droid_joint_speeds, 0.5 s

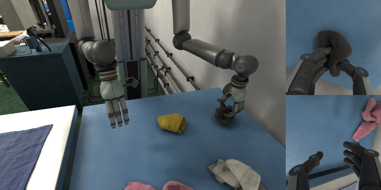R joints 1 2 -14 110 -9 -88 15, 525 -125 981, 37 6 -93, 92 14 37, 50, tips 0 -35 145, 23 32 146, 0 33 147, -23 33 146. L joints 7 3 17 89 2 -95 2, 494 371 886, 3 1 -100, -93 -36 -3, 10, tips 0 14 145, 23 -9 145, 0 -14 147, -23 -10 146. Torso joints 936. Base. Camera 904 -99 1378, -77 14 -62, 19 98 -2

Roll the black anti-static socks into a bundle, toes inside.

[0.00, 0.00, 0.00, 0.00, 0.00, 0.00, 0.00, 0.60, 0.000, 0.000, 0.000, 0.000, 0.000, 0.000, 0.000, 0.000, 0.000, 0.000, 0.000, 0.000, 0.28, 0.09, -0.02, -0.40, -0.01, -0.35, 0.00, 1.00, 0.000, 0.000, 0.000, 0.000, 0.000, 0.000, 0.000, 0.000, 0.000, 0.000, 0.000, 0.000, 0.000, 0.000, 0.000, 0.000]
